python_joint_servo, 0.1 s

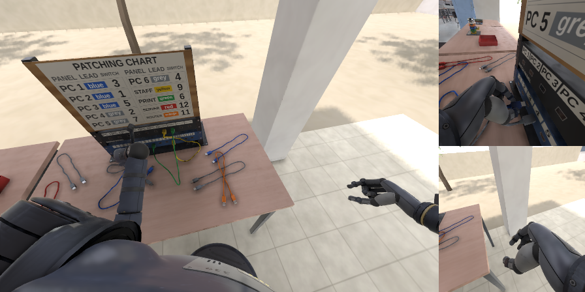R joints -12 41 25 118 73 -69 25, 448 -335 992, 9 64 -77, 99 -14 0, 17, tips 15 25 124, 15 69 126, 6 43 74, -10 40 66, -22 39 60. L joints -2 13 26 107 -31 -82 111, 408 583 885, 54 35 -77, 55 -84 0, 5, tips 14 -32 124, 16 -58 126, 7 -45 62, -10 -43 56, -22 -42 51. Torso joints 754. Base. Head 18 50. Camera 123 24 1461, 61 20 -76, 31 -95 0
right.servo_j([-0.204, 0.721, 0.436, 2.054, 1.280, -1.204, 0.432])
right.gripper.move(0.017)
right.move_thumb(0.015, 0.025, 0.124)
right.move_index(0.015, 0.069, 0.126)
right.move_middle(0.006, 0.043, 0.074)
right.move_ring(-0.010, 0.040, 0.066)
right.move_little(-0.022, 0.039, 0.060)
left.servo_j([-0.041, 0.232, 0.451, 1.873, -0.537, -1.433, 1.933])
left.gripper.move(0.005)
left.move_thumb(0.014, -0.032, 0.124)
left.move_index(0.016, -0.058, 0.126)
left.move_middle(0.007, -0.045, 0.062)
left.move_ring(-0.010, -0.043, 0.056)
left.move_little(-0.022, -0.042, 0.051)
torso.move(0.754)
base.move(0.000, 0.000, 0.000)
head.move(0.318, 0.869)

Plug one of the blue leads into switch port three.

right.servo_j([-0.205, 0.721, 0.437, 2.056, 1.280, -1.204, 0.432])
right.move_thumb(0.015, 0.024, 0.124)
right.move_little(-0.021, 0.039, 0.060)
left.servo_j([-0.029, 0.234, 0.450, 1.864, -0.541, -1.438, 1.934])
left.gripper.move(0.000)
left.move_thumb(0.016, -0.041, 0.122)
left.move_index(0.018, -0.048, 0.123)
left.move_middle(0.007, -0.045, 0.063)
left.move_little(-0.021, -0.041, 0.051)
